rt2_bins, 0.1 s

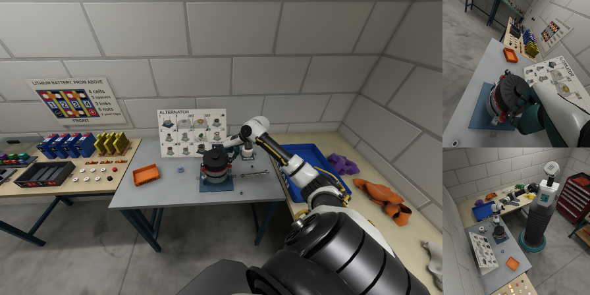R 466 -418 185, 0 0 -100, 81 58 0, 1, tips 15 35 124, 16 58 126, 7 45 64, -10 41 57, -22 41 52. Base. Head -37 41. Camera 59 -57 733, 60 -45 -66, -60 -80 0

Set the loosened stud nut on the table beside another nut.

0 128 128 129 129 127 129 254 128 128 128 128 128 128 128 128 128 128 129 127 128 128 128 128 128 128 128 128
